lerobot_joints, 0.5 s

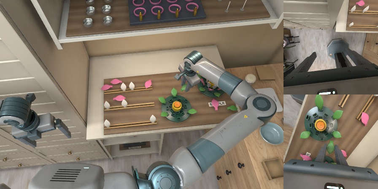R joints 111 76 -116 103 -90 80 -75, 540 -537 113, 8 -2 -100, 98 21 7, 33. L joints 117 37 -78 137 -54 93 -77, 343 139 322, 0 0 -100, 0 -100 0, 128. Torso joints 719. Base. Camera -17 -174 1120, 50 -10 -86, -26 -97 -4
{"right_j1.pos": 110.8, "right_j2.pos": 75.6, "right_j3.pos": -115.8, "right_j4.pos": 103.0, "right_j5.pos": -89.5, "right_j6.pos": 79.8, "right_j7.pos": -75.3, "right_grip.pos": 26, "left_j1.pos": 117.2, "left_j2.pos": 37.2, "left_j3.pos": -77.7, "left_j4.pos": 136.6, "left_j5.pos": -54.2, "left_j6.pos": 93.0, "left_j7.pos": -77.2, "left_grip.pos": 100, "t1.pos": 719.1, "forward.pos": 0.0, "left.pos": 0.0, "turn_left.pos": 0.0}

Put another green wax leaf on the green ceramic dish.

{"right_j1.pos": 109.0, "right_j2.pos": 77.3, "right_j3.pos": -120.6, "right_j4.pos": 117.0, "right_j5.pos": -108.7, "right_j6.pos": 83.7, "right_j7.pos": -68.7, "right_grip.pos": 24, "left_j1.pos": 117.2, "left_j2.pos": 37.2, "left_j3.pos": -77.7, "left_j4.pos": 136.5, "left_j5.pos": -54.3, "left_j6.pos": 93.0, "left_j7.pos": -77.2, "left_grip.pos": 100, "t1.pos": 719.1, "forward.pos": 0.0, "left.pos": -0.1, "turn_left.pos": 0.0}
